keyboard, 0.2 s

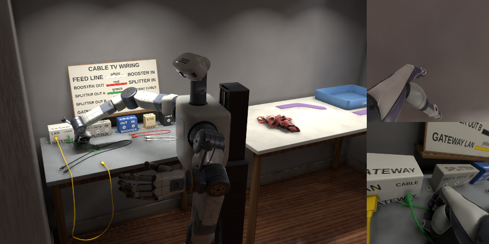R -626 853 1862, -36 93 10, 27 1 96, 7, tips 18 31 106, 18 63 107, 7 44 74, -10 40 66, -22 39 59. L -130 464 833, -88 -1 47, 46 9 88, 96, tips 15 12 123, 21 -106 124, 4 -106 125, -13 -107 122, -28 -104 102. Base. Camera 849, 0 36 93, 100 0 0

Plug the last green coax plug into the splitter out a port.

R> x6 thumb 0 2 0 index 0 -2 0
